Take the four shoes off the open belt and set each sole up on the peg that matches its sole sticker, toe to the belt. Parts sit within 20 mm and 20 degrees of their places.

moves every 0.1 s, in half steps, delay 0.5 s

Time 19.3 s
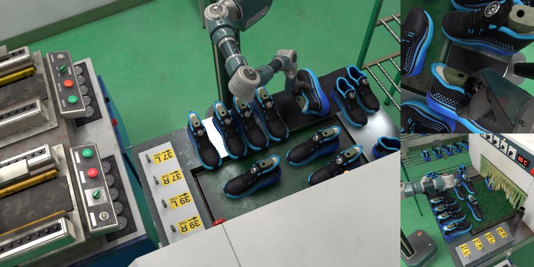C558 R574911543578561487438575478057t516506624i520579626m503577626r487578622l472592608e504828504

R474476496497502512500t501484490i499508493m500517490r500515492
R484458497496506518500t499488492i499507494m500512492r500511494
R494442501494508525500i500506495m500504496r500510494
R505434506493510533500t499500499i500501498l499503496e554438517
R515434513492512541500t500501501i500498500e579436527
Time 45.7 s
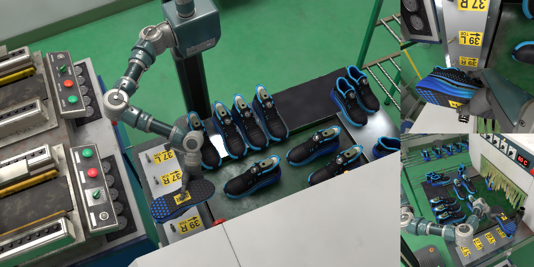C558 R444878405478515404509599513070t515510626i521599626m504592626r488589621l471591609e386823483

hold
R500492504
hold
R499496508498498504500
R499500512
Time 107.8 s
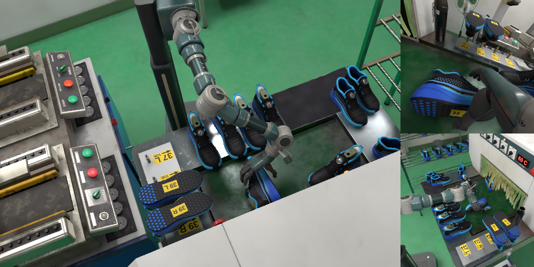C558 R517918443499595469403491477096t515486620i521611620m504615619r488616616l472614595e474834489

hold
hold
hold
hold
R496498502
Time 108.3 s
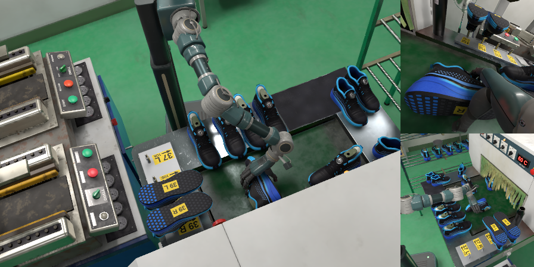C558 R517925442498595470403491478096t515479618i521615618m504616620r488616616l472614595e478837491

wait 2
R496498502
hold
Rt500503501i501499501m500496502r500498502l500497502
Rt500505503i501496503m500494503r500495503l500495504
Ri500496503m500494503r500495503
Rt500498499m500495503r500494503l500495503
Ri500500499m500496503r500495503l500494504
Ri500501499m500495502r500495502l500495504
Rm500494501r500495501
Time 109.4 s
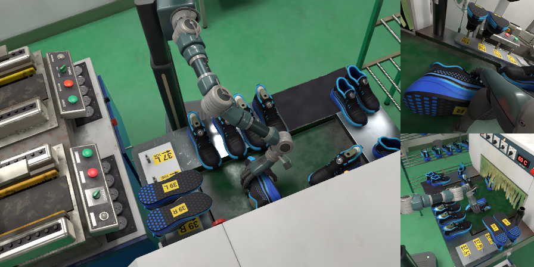C558 R516925443498595470403491478096t515480618i521615619m504614621r488615617l472612597e478837491

Rm500495500r500495500l500499500
Rm500496500r500495500l499502499
Rm500496500r500495500
Rm500495500r500495500
Rm500496500r500495500
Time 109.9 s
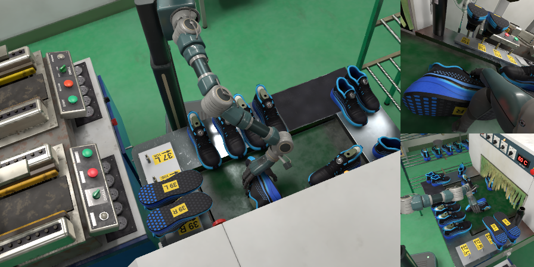C558 R516925443498595470403491478096t515479618i521614620m504606626r488606621l472604603e478837491

Rm500495500r500495500
Rm500495500r500495500
Rm500495500r500495500
Rm500495500r499495500
Rt500506502i500497501m500499499r499506500
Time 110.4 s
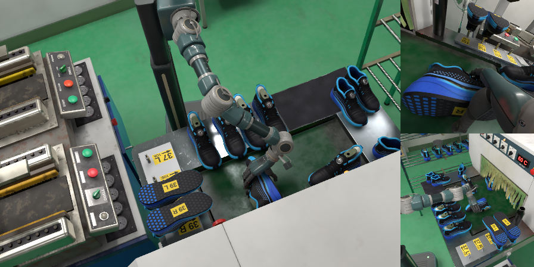C558 R517925443498595470403491478096t515478618i521614619m504598625r488598621l472605602e478837491

Rt500520506i500490504m500496500r500508500l500499501
Rt500532507i500484505m500492500
Rt500530504i500484504m500488499
Rt500524502i500484504m500483498
Rt501537502i500479504m500471495r500494500
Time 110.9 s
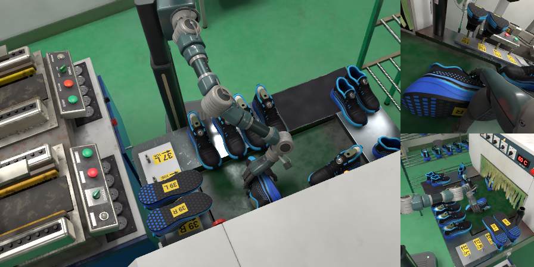C558 R516925443498595470403491478096t515478618i521614619m504592625r487590621l472605602e478837491

Rr500488500
Rr500487500
Ri501487501
Rt500537500m501477495
R502500504
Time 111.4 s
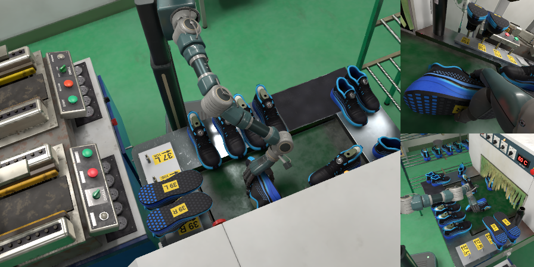C558 R516925443498595470403491478085t515495624i520600624m504591626r488598621l472604603e478837491

hold
hold
Rt498532499
hold
hold
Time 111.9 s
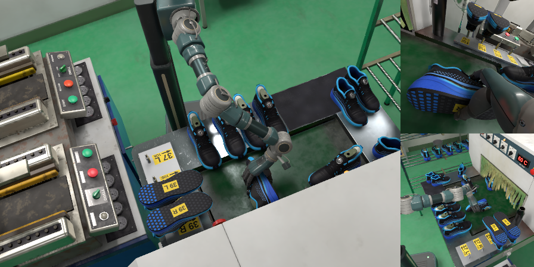C558 R516925442498595470403492478077t516497625i520593626m504586626r488584621l472604603e477837490

hold
hold
hold
hold
Rt497528499i502488501m500477496
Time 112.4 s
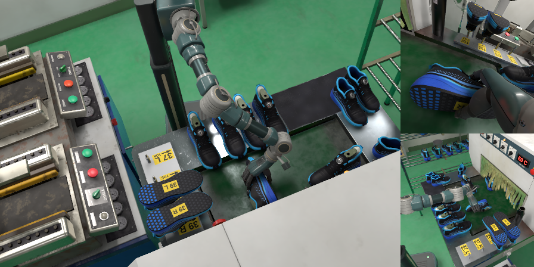C558 R515925442498595470403492479073t516501626i520593626m505586626r488584621l472604603e477837490

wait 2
R507496507
R507492507
R507484507502498498500
R505476508501498494500
R499466506503498488500
R494458505504498482500i502491501m499480496
R490448503506496475500
R490450503505496469500
R490454503507496465500t505529499i502491500r500499500
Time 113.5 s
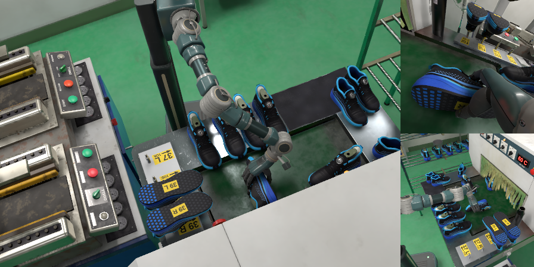C558 R516924442499596471403492479071t514502626i520592626m505585627r488584621l472604603e477836490

R492458503507496463500
R490456503507498463500t507528499i501490500
R490454503507500463500
R484448501503504464500t507528499
R478442500499510466500
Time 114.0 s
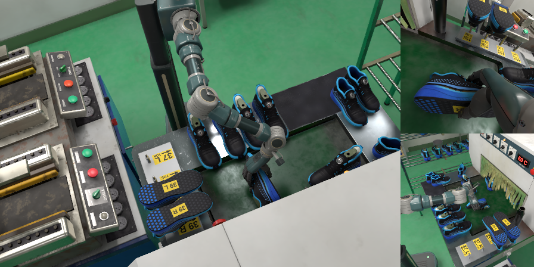C558 R516916443517595476404511476069t508503625i521591627m503584627r488584621l472604603e463828486

R468432497497520466500
R461420495493530466500e421484515
R453410492489538469500e421488519
R447404493487544469500e426488523
R447400491485548469500e434488524
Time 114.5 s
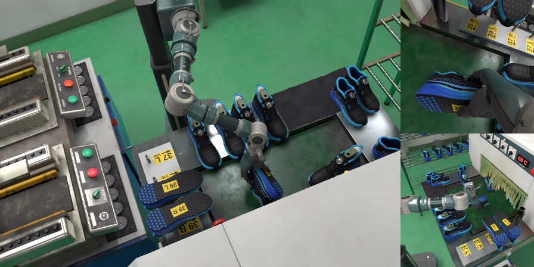C558 R515905442548586481413544477069t511504626i520593626m503585628r488583621l472604603e443820485

R447400491485548469500i501487501m502476495
R449402490485548469500
R453406490485546471500
R459416492488540475500e469502517
R467428493490534479500e477506512
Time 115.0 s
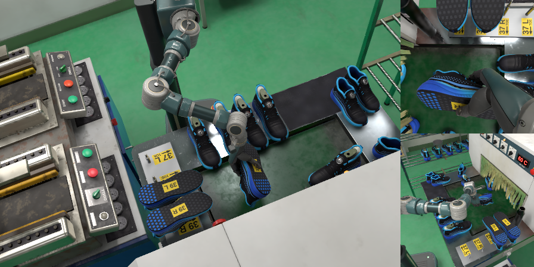C558 R505884439562567459426567498069t515506626i520593626m502586628r488583621l472604603e421815490

R475444494491526485500t498525497
R484458497491518491500
R492476501495510494500
Rt496525498
hold
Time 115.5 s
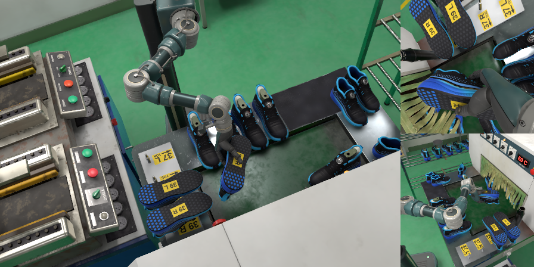C558 R492859434551544427450585516069t517507626i520594626m503587628r488583621l472604603e406812497

hold
hold
Rt495525497
R501494506
hold
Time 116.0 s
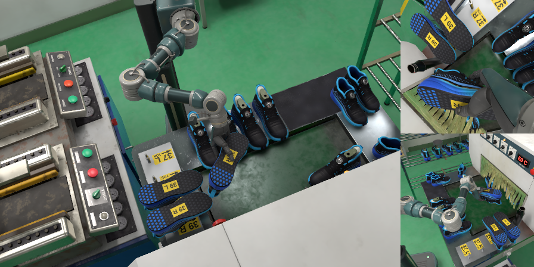C558 R488851432543537418461590520069t517507626i520595626m503587628r488583621l472604603e403812499

R501494506
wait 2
B499503495
B497511483
Rt495525498 B494522465
B492532449
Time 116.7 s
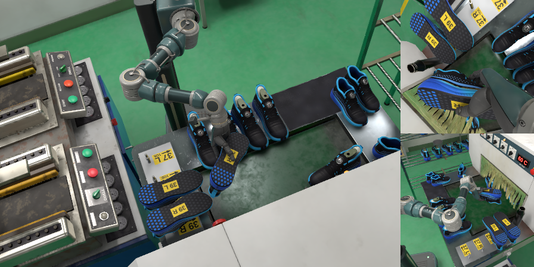C558 R488851432544537418461590520069t516507626i520595626m503587628r488583621l472604603e403812499

R489488511496500500500 B491539439
B491541437
B491539441
B492532450
B495523464
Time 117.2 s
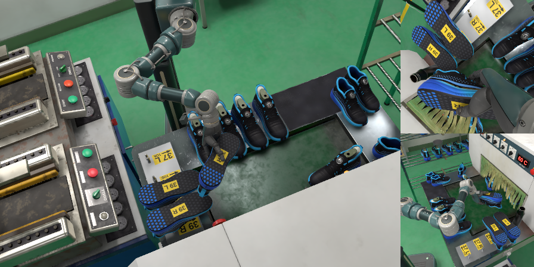C558 R474851434538537415462590523069t514507626i520594626m503587628r488583621l472604603e396812504

B498511482
hold
hold
hold
hold
